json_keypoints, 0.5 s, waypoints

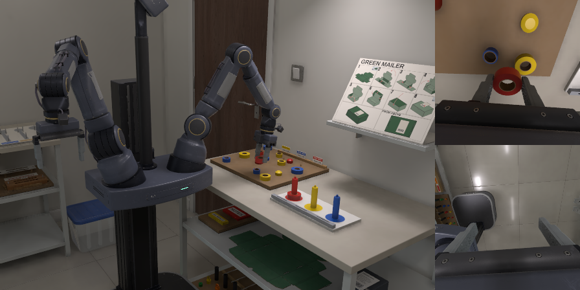R 281 -429 326, 0 0 -100, 0 -100 0, 110. L 122 507 107, -2 -20 -98, 100 -5 -1, 48. Base. Camera 1526 -768 754, -77 56 -30, 59 81 1
{"right": {"points": [281.2, -428.8, 446.5, 281.0, -363.8, 326.5, 281.0, -493.8, 326.4]}, "left": {"points": [124.0, 531.0, 224.9, 155.9, 505.5, 107.1, 88.0, 509.1, 107.5]}, "base": [0.0, 0.0, 0.000]}

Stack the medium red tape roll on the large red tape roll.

{"right": {"points": [281.3, -428.8, 446.5, 281.2, -363.7, 326.5, 281.2, -493.7, 326.4]}, "left": {"points": [337.3, 504.8, 255.1, 357.7, 472.8, 137.6, 302.2, 490.5, 137.6]}, "base": [-0.1, 0.0, 0.000]}
